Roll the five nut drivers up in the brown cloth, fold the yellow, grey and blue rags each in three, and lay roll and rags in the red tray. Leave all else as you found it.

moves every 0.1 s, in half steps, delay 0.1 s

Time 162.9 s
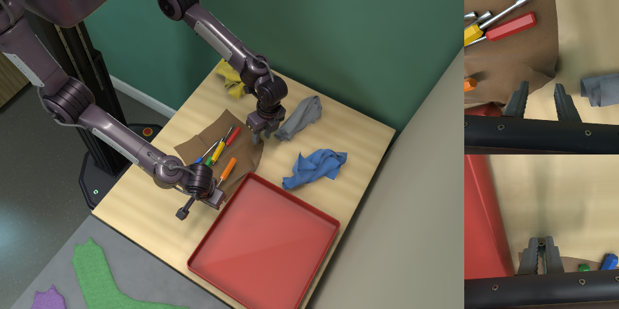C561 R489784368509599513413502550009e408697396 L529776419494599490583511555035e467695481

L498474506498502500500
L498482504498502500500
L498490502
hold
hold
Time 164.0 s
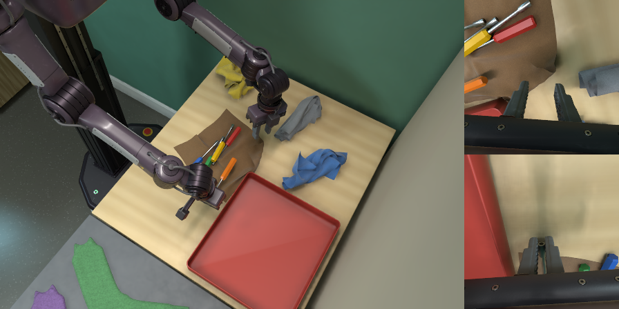C561 R489784368509599513413502550009e408697396 L529771419493599489587512548035e465695482

L494500494502528496500
L492502494502530496500
L492502494502530496500
L492502494500530496500
L492504496500530496500
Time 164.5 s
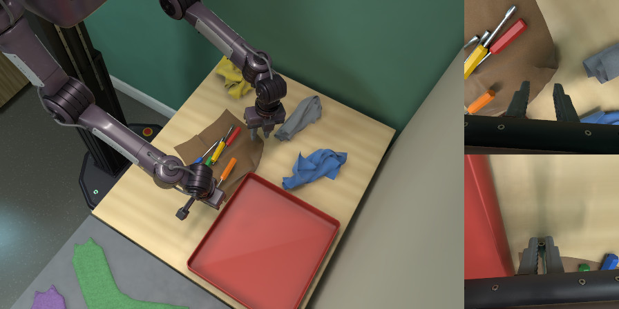C561 R489784368509599513413502550009e408697396 L527772417493600493597508523032e468694482

L494506496502530496500
L494506494502532496500
L494506496502530496500
L494506496502530496497
L494508496502530496500
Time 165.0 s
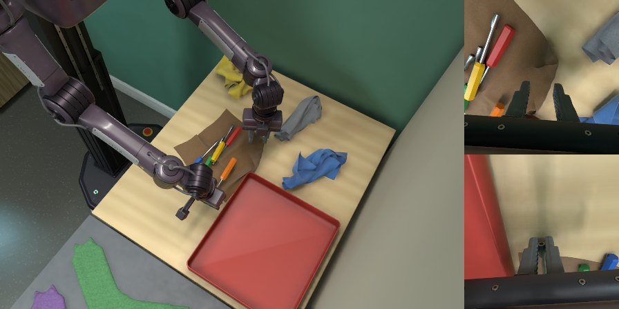C561 R489784368509599513413502550009e408697396 L526774415496600496600504494032e471693482

L494508498502530496500
L496508498502530496496
L496508498500530496500
L496510498502530496500
L496510498502528498500
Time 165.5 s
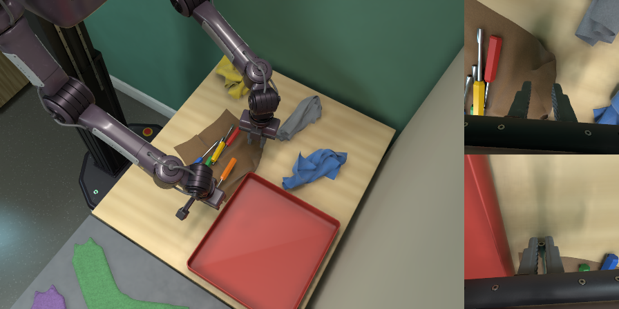C561 R489784368509599513413502550009e408697396 L525777414499600499594501466028e475691482

L496510500500522498500
L496512500500514498500
L496516500
L496518498500504500500
L496520500
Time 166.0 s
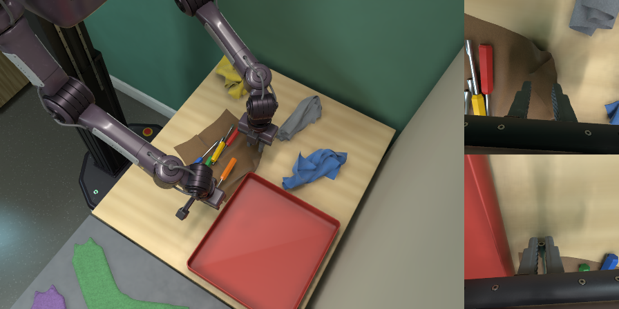C561 R489784368509599513413502550009e408697396 L525781414500600500588500452028e478689480

L498520500498502500500
L498520502498502500500
L498514502500504500500
L496508502
hold
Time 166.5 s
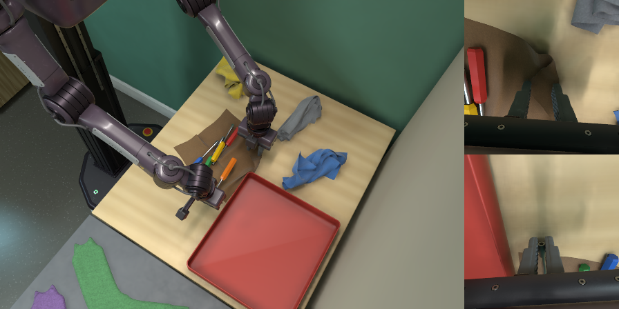C561 R489784368509599513413502550009e408697396 L525787413499600500586500449028e479687476

hold
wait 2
L498498502
hold
L498498502
L498500502
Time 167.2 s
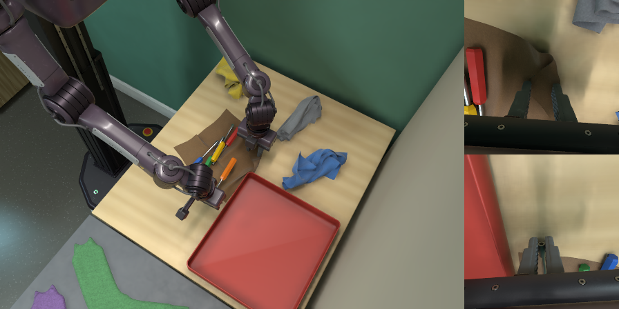C561 R489784368509599513413502550009e408697396 L524787413499600500586500449028e480687476

hold
L498498502
hold
L498500502500500500494
L500500502
L500500502500500500490
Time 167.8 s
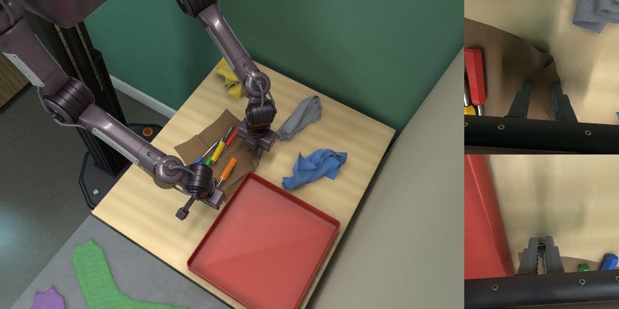C561 R489784368509599513413502550009e408697396 L524788413499600500586501449028e480686475

L502500500
L502500500500500500492
hold
L500500502500500498493
L504500500500500498493
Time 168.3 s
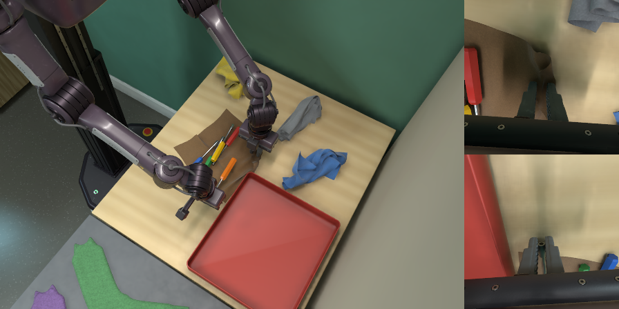C561 R489784368509599513413502550009e408697396 L525788412499600500586501449013e481684473

L506500498
L504500500500500500495
L500500502
hold
hold
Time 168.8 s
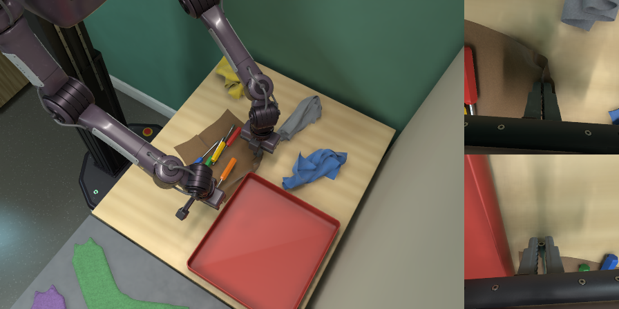C561 R489784368509599513413502550009e408697396 L527788411500600500586500449002e482682470

hold
R498496502 L498492504496500498500
L498488504492500496500
L500482506488502494500
L502476506484504492500
R498496502 L504476506482506490500
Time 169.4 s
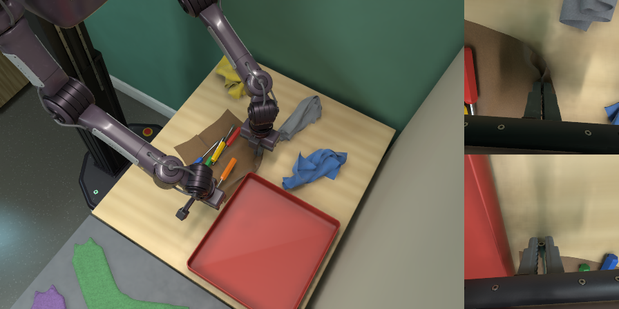C561 R489784368509599513413502550009e408697396 L527786411503600495586495449002e480687478

L508480506480506490500
L514482504478506490500
L520484504478508490500
L522486504476508490500
L524490506476506492500
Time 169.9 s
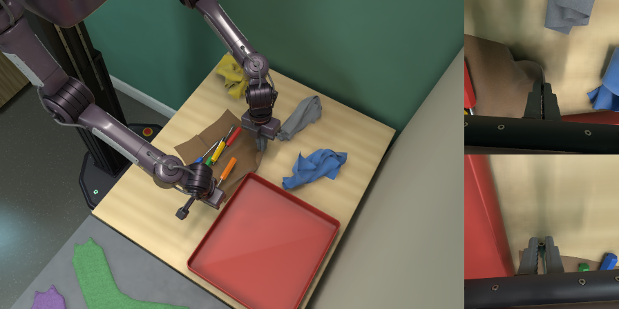C561 R489784368509599513413502550009e408697396 L531780412511596476581477446002e477693492

L522498506480508494500
L520504504486510496500
L520506500488510496500
L518508500488508496500
L512510502490506498500
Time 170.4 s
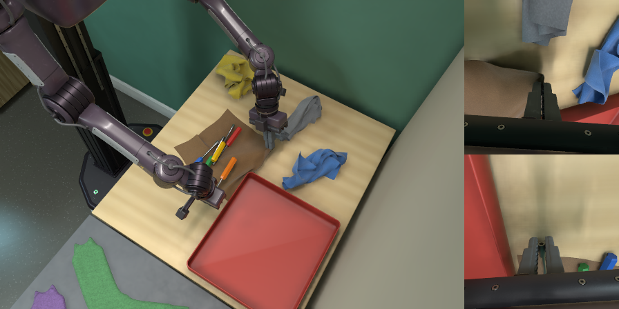C561 R489784368509599513413502550009e408697396 L537781413514590460575464445002e478693497

L508506504494504498500
hold
hold
hold
hold
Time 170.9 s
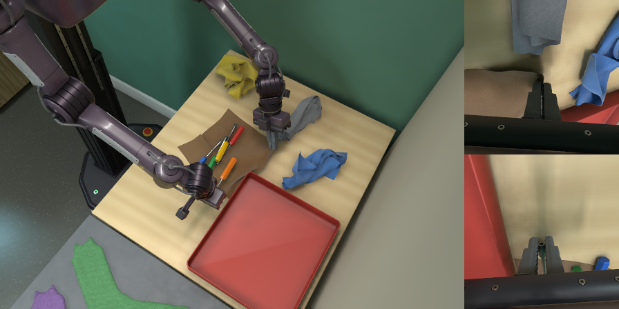C561 R489784368509599513413502550009e408697396 L539782413514588455573460444002e480692497

hold
L498500500
hold
hold
hold
R500492506 L496498502
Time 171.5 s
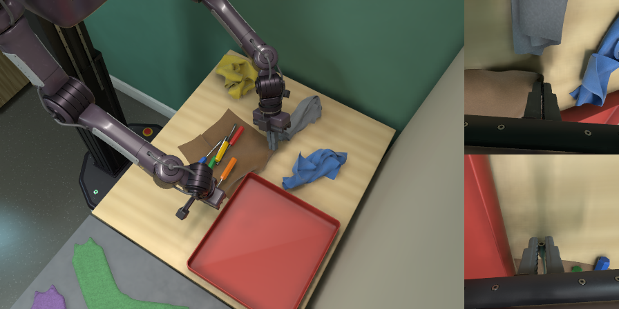C561 R489784368509599513413502550009e408697396 L539783413514588455573460444002e480692497

R502488512500502500500
R502484518500504502500
R504482524500506502500
R508482528502506502500
R510486530502506502500
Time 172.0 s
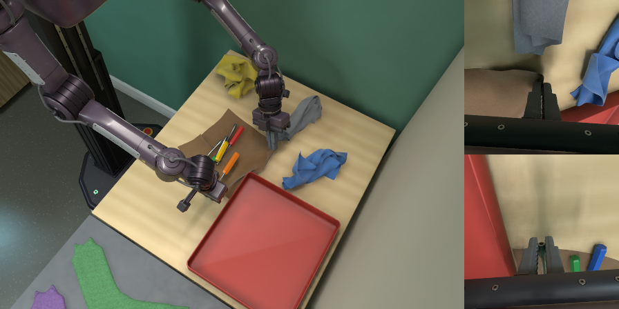C561 R491781373509599513415501552009e407697399 L539783413514588455573460444002e480692497

R512490534500508500500
R512496536500508500500
R512500540500508502500 L498498500
R516500544500508502500
R518500546498508502500
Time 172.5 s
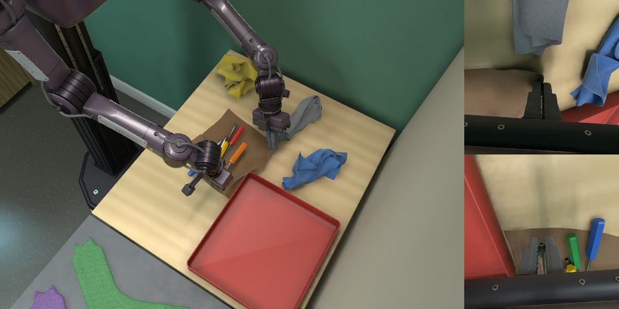C561 R494779382508599512419499559009e408698403 L539783413514588455573460444002e480692497

R516500546498506502500
R514500542500508502500
R514500536500508500500
R510502526498506500500
R504504516498506502500
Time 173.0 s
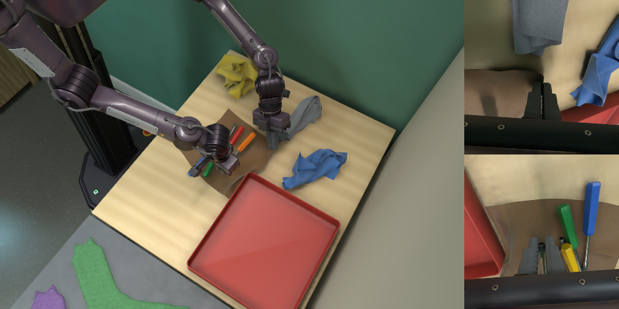C561 R499780394507599511423499564009e411697406 L539783413514588455573460444002e480692497

R502506510498504502500
R500508506496502502500
R498510504494500504500e516492482
R498514502494500504500e520490480
R498516500496500502500e522490486
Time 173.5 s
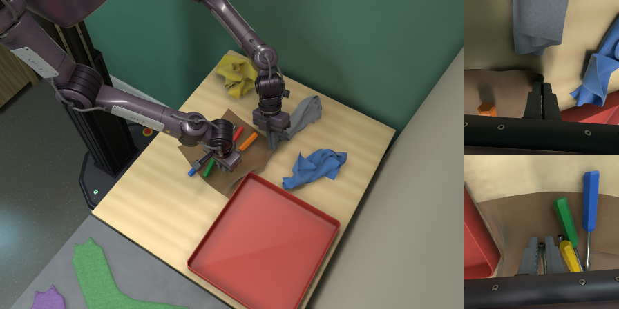C561 R500783396504600506425499566009e413696405 L539783413514588455573460444002e480692497

R498516502496500502500e520490490
R498512500496500502500
R496508500
hold
R498500500
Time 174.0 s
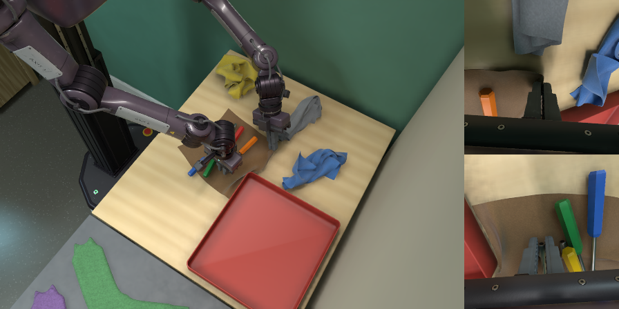C561 R500787396502600503425499566009e416694402 L539783413513588455573460444002e480692497

R498500500498500500500
hold
R496498500
hold
R496498500500500500511
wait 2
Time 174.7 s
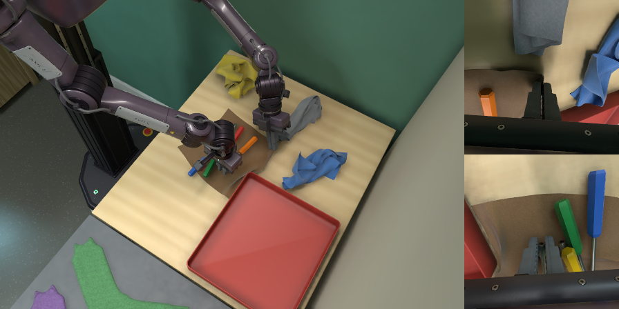C561 R500787396502600503425500566009e416694402 L539783413513588455573460444002e480692497

hold
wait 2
R498498500
hold
hold
R496490498
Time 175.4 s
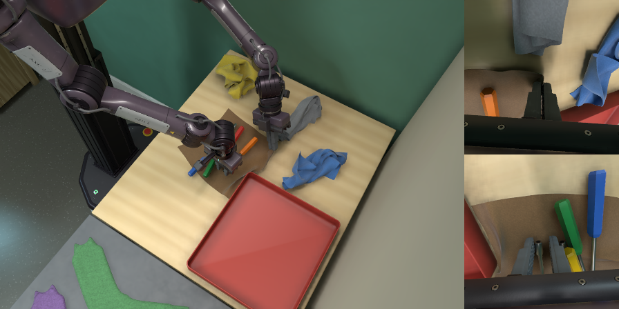C561 R500787396502600503425500566020e416694402 L539783413513588455573460444002e480692497

R496482496
R492474494
R492468494500500502500
R492466492
R492468494500498500500
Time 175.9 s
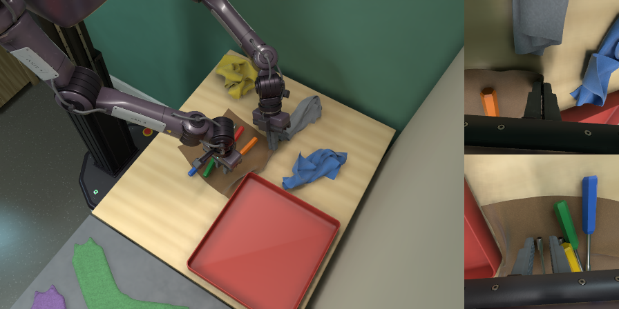C561 R499781395502600503425499566020e413695402 L539783413513588455573460444002e480692497

R490476498500496500500
R488482504500492500505
R478486514500490500500
R466488522500486500509
R454488528500486500500
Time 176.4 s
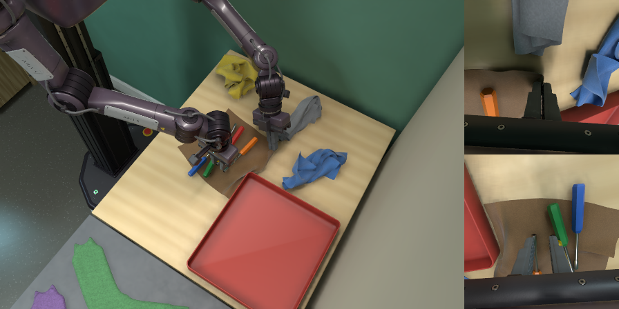C561 R496775396502600503421500561020e408697403 L539783413513588455573460444002e480692497

R446490534500486500512
R444492538500486500500
R444494536500486500504
R448496534500484500500
R452498530500484500500
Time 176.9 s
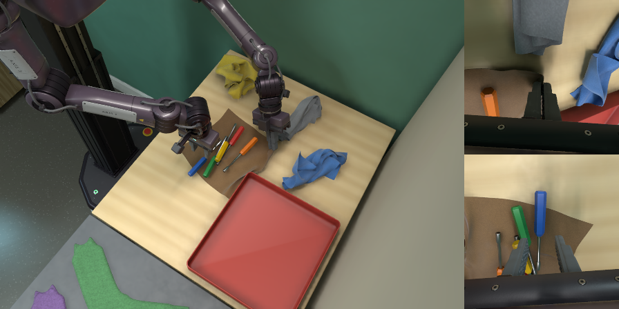C561 R481773405502600503413500550036e393701406 L539783414514588455573460444002e480692497

R460504530498478500500
R466512528498474502500
R472516526498474502500
R476518524498476502500
R480516518498480502500
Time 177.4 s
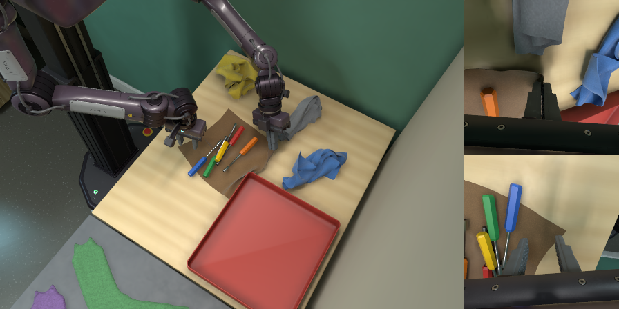C561 R472776413500600501404500529036e385702405 L539783413514588455573460444002e480692496

R486510512498486500500
R494504506
hold
R498500500
hold
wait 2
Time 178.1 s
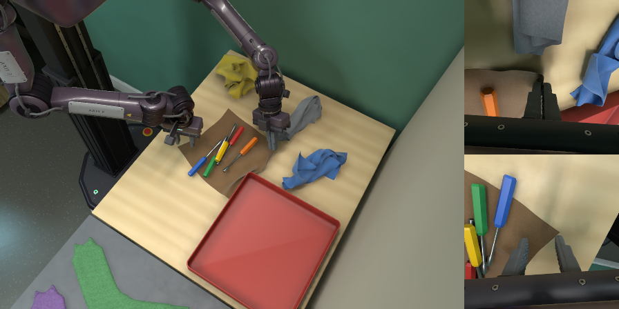C561 R470778415500600500402500521036e384701403 L539783413514588455573460444002e480692496

hold
R498500500
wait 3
R498504500
R498508500
R498512500
R500516500500502500497
R500520500
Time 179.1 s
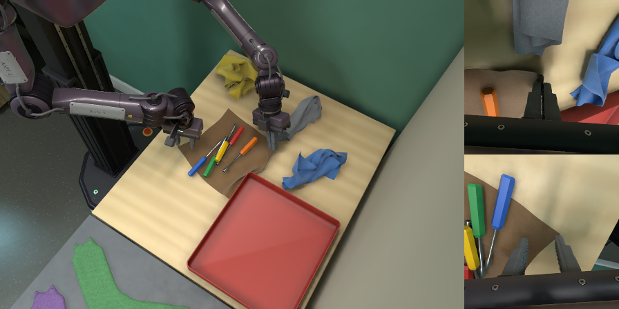C561 R470780415500600500402500521036e384701402 L539783413514588455573460444002e480692497

R498522502500502500500
R498520502
R500518500500502498500
R500514500
R498508500500502500500
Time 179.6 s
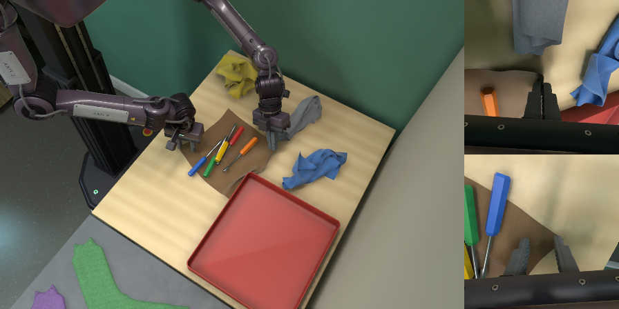C561 R470786415500600500403500524033e386701401 L539783413514588455573460444002e480692497

R498504502
hold
hold
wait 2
R498502500
hold
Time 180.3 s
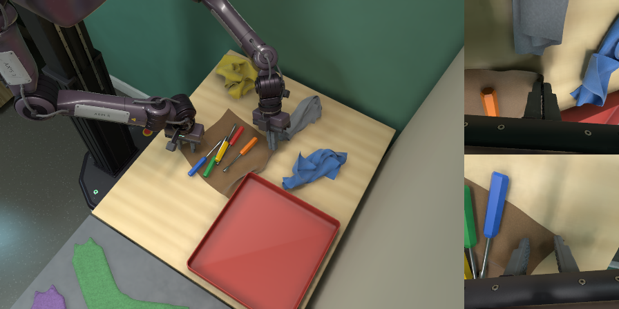C561 R470787415500600500403500524033e387701401 L539783413514588455573460444002e480692497

R498502500
R498502500
R498504500
R498504500500500500494
hold
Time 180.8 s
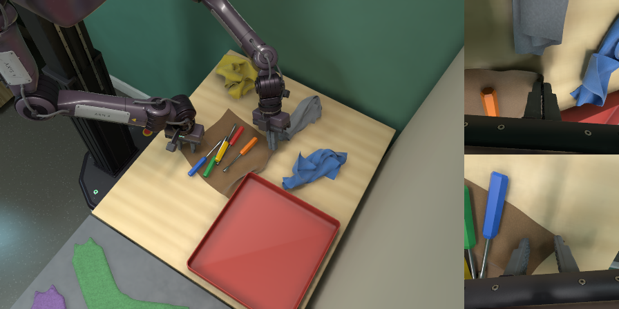C561 R470788415500600500403500524033e388701401 L539783413514588455573460444002e480692497

R498502500
hold
hold
R496502500
R496502500500500500495
